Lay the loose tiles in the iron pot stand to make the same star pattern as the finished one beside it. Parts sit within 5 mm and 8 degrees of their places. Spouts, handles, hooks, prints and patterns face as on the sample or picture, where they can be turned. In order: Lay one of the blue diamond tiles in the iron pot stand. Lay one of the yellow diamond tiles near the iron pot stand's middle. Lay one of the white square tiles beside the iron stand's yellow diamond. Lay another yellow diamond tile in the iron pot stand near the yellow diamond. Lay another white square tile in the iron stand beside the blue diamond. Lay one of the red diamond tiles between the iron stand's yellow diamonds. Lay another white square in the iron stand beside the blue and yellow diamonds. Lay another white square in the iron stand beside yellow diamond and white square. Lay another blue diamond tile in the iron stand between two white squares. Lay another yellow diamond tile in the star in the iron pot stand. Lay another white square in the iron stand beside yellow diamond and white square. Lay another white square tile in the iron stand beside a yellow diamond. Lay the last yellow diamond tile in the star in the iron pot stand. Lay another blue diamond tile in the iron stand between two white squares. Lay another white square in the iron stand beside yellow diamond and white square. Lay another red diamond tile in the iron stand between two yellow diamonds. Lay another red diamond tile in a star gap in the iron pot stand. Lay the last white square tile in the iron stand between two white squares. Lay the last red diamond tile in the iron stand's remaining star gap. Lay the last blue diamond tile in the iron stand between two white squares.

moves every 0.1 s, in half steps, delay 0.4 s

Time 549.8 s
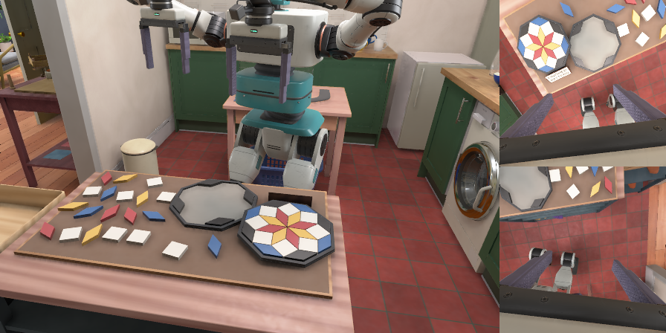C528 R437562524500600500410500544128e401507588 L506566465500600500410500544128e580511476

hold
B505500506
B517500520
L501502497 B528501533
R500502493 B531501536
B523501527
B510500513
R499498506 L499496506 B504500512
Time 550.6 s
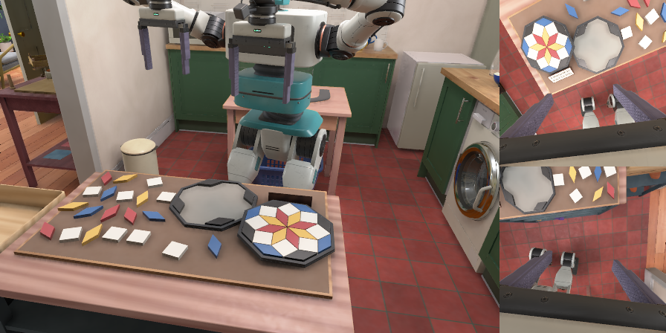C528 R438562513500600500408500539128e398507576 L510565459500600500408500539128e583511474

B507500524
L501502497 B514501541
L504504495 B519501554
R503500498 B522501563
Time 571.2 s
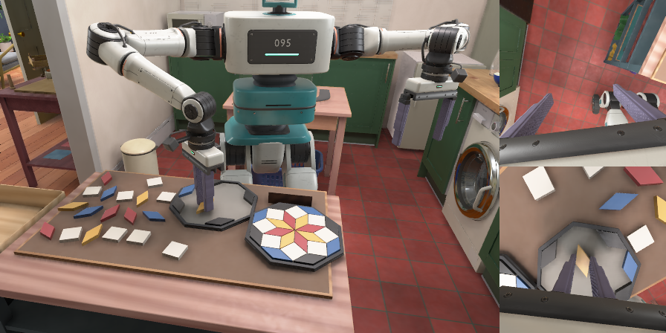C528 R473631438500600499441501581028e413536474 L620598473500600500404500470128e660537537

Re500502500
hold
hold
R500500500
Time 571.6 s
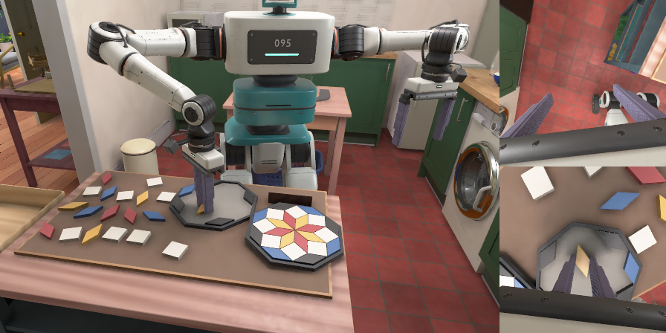C528 R473632438500600499441501581028e414535473 L620598473500600500404500470128e660537537

hold
hold
hold
R500488500501500497500
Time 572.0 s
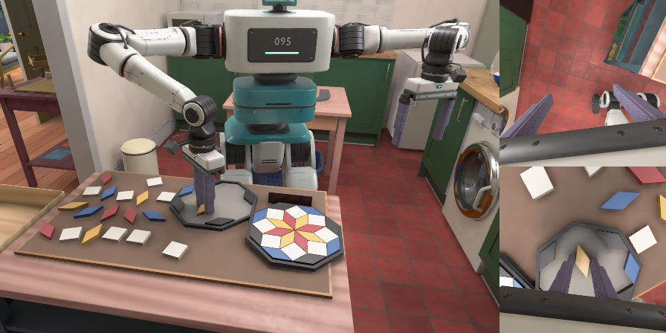C528 R473633438499600499441500581034e414536473 L620598473500600500404500471128e660536537

R498476501501500497517
R489470497500502500500
R476472491500506500500
R452478483500510500500
R430484475500512500500
R416492470500512500500
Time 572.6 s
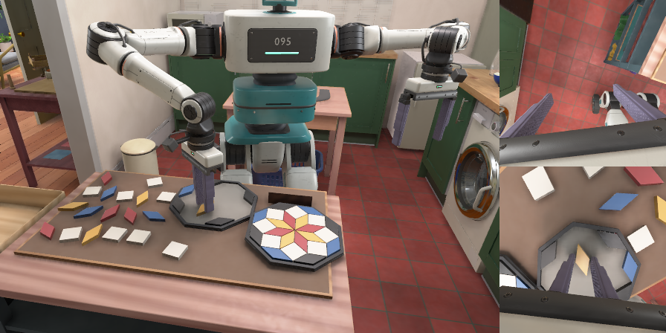C528 R473629438501600500442501581034e412534475 L620598473500600500404500470128e660536537

R409498467500512500500e472504531
R406502466501512502500e477500528
R406500466500512500500
R406500466500514500500
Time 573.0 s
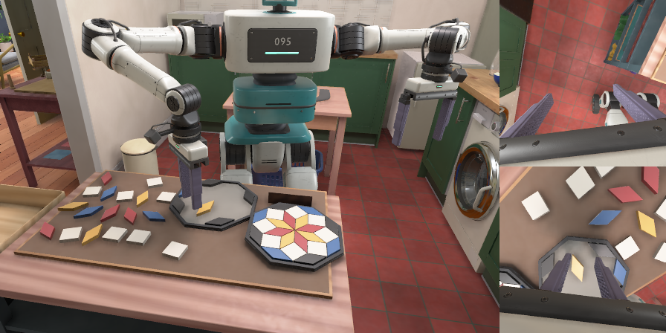C528 R461625434501600499448501585051e405534481 L620598473500600500404499470128e660536537

R405500467501514502500
R406500466499512503500
R408500465498512501500
R406504466498512501500
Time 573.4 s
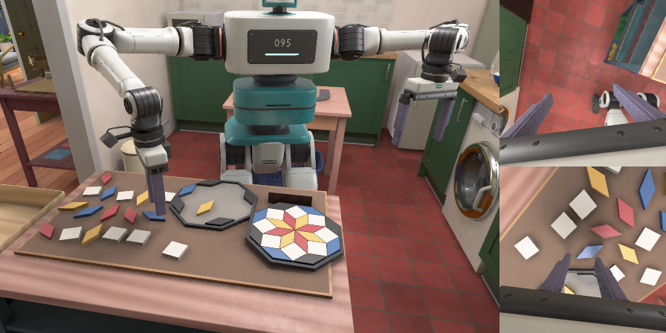C528 R440625426501600500456501590051e400535487 L620598473500600500404499470128e660537537

R407508468501514502500e508504490
R415510468501514502500e512506485
R424512472498512501500e511512484
R441514480498510501500e511512484
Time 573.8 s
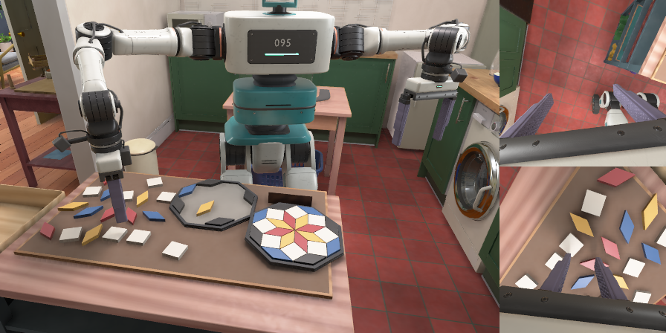C528 R420625419501600500465501594051e399538488 L620598473500600500404499470128e660537537

R460512485498508501500e510508487
R478508490
R488504496
hold
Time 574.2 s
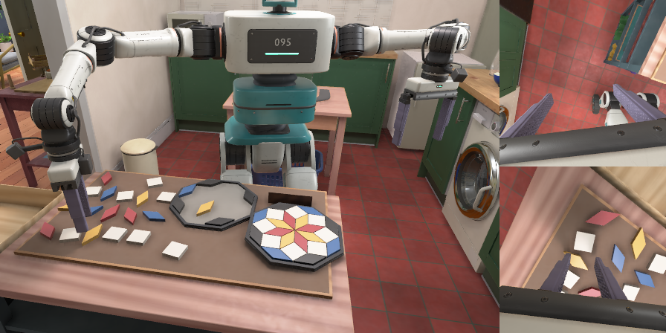C528 R402627413501600500474500597051e402540485 L620598473500600500404500470128e660537537

R499500498
hold
hold
R500510500
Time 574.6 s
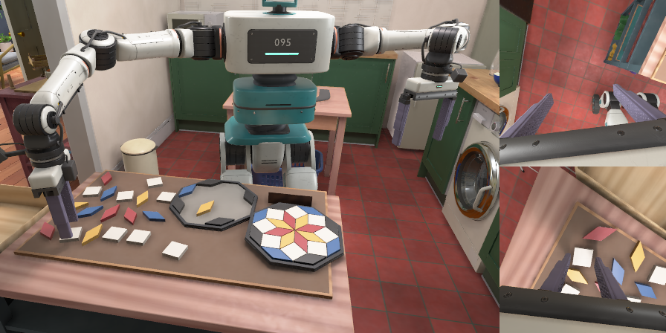C528 R397629411501600500477501597051e403540483 L620598473500600500404500470128e660537537

R500518500
R500520500
R499514498
hold
R500502500
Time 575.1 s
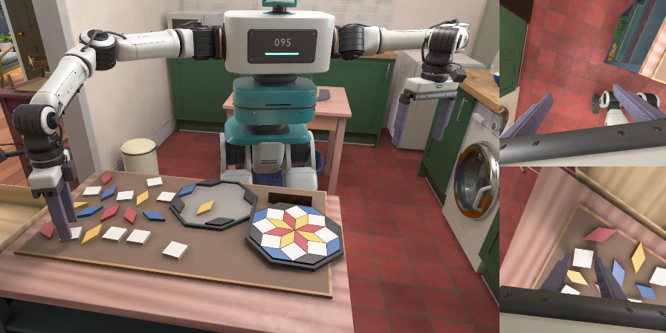C528 R397630411501600500477501597051e404541483 L620598473500600500404500470128e660537537

R500500500500502500485
hold
hold
hold
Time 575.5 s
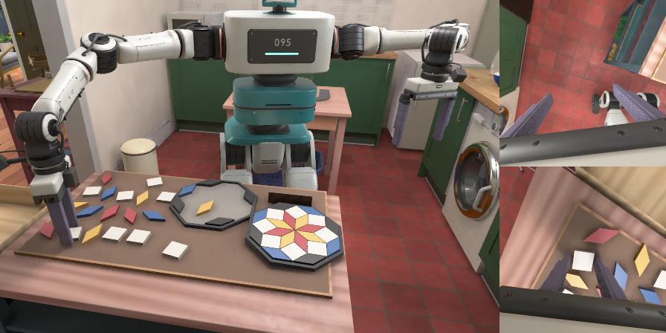C528 R397633411501600500477501597051e404542482 L620598473500600500404500470128e660537537

hold
hold
hold
hold
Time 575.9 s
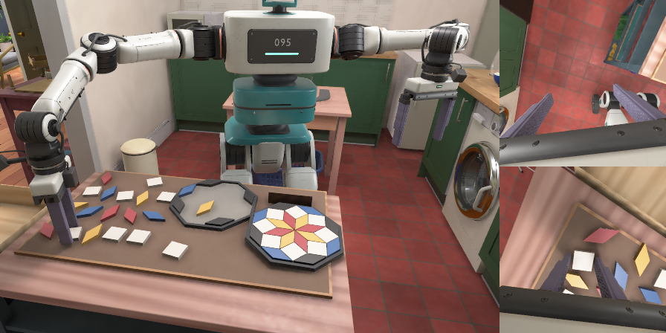C528 R397633411501600500478501597045e404542482 L620598473500600500404500470128e660537537

R500490500501500502500
R501478502
R510472505500502500500
R525472510500504500500
R549478519500510500500
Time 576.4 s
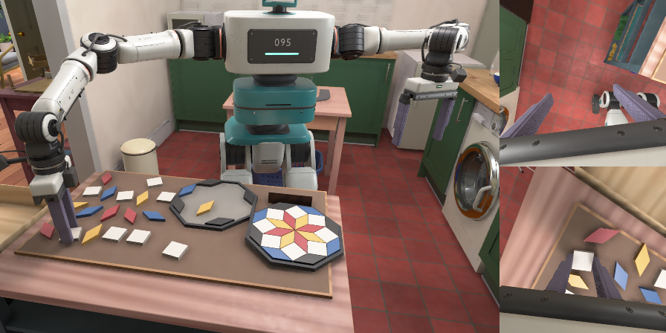C528 R397632411500600500478500598041e404542482 L620598473500600500404500470128e660537537

R571484527500514500500
R585492532502514499500
R592498535502514499500
R595500536502514499500e499488503
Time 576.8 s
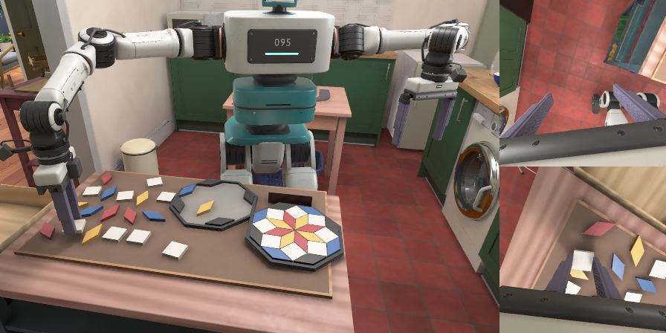C528 R403626413500600500482500598041e401538486 L620598473500600500404500470128e660537537

R596500537502514499500e501486502
R596500537502514499500e506490494
R595500536501514497500e510494487
R595502536499514498500e515494482
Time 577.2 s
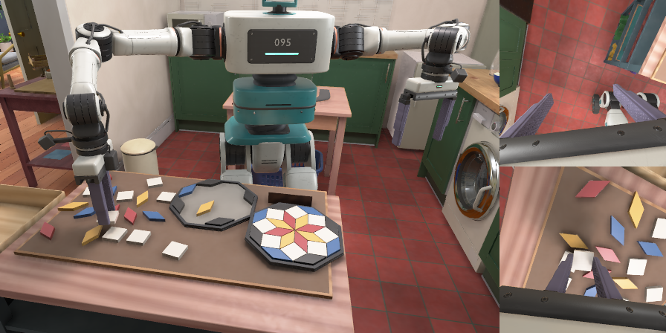C528 R422626420499600500492500600041e399536489 L620598473500600500404500470128e660537537

R595504536500516500500e519494477
R588506533502516499500e524494471
R576508528501514497500e524494474
R559510523501512497500
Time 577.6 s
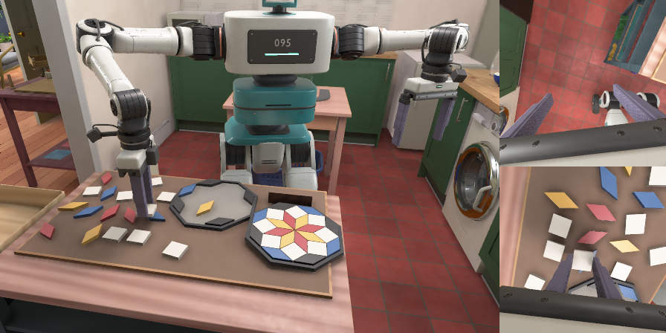C528 R443626429500600500503500600041e401534486 L620598473500600500404500470128e660537537

R543508516500508500500
R524504509500504500500
R512502504
hold
